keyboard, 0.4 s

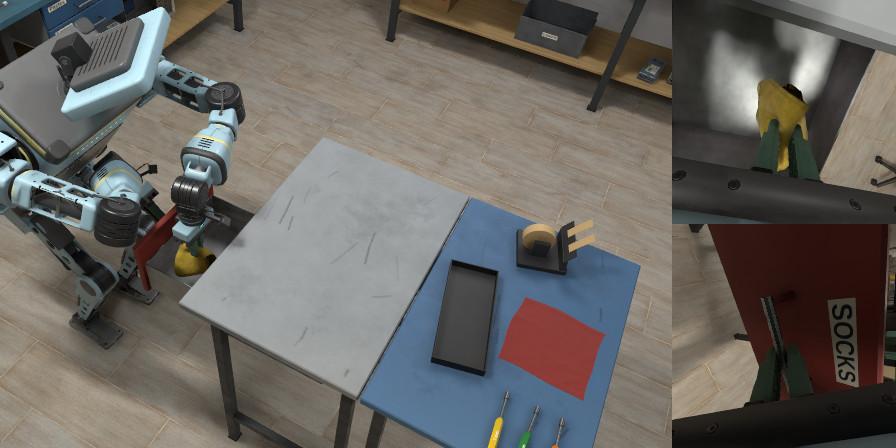R -402 1349 1168, 68 63 -37, 56 -77 -30, 10. L -288 1296 1035, -2 100 -4, -46 -4 -89, 11. Base. Camera 2061, 5 75 66, 100 -6 0

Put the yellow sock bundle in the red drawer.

R> x10 L> d14 f54 w22 k10 j5 x5
